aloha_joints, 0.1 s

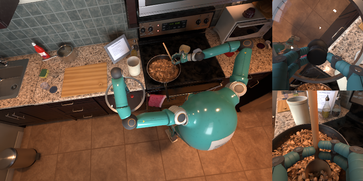R joints 125 70 -104 122 -144 21 -14, 542 -6 142, 56 69 -46, 77 -63 1, 4, tips 0 -13 130, 12 9 131, -12 9 131. L joints 152 108 -107 90 -72 115 35, 377 500 242, -1 -1 -100, 93 37 -1, 33, tips 0 26 145, 12 -24 146, -12 -24 146. Torso joints 439. Base. Camera -85 507 1124, 43 -9 -90, -37 -93 -8
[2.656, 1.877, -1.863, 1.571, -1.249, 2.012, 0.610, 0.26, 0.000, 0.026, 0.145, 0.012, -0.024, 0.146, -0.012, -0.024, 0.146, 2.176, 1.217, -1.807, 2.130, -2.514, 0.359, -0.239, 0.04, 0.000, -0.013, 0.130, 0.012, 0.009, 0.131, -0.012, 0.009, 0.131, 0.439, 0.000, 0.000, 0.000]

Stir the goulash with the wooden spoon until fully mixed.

[2.676, 1.875, -1.865, 1.560, -1.251, 2.027, 0.606, 0.14, 0.000, -0.004, 0.133, 0.012, 0.000, 0.137, -0.012, 0.000, 0.136, 2.018, 1.190, -1.667, 2.140, -2.519, 0.411, -0.327, 0.00, 0.000, 0.004, 0.118, 0.012, -0.006, 0.121, -0.012, -0.006, 0.120, 0.437, 0.000, 0.000, 0.000]
